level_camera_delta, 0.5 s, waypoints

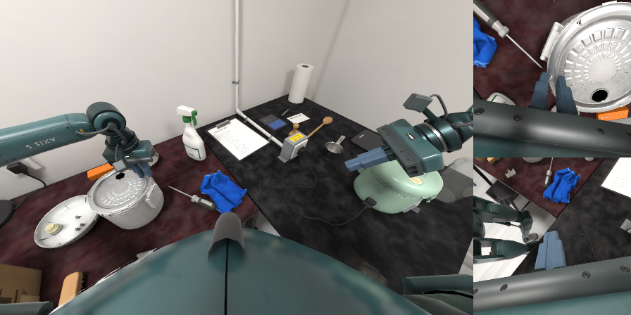R 274 286 239, -70 71 8, 13 1 99, 0. L -298 413 310, -1 100 1, -99 -1 -15, 13. Base. Head -2 47. Camera 582, 0 74 68, 100 0 0

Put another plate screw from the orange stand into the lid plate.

R500500500500500500503 L500496499501376499500 B500500500
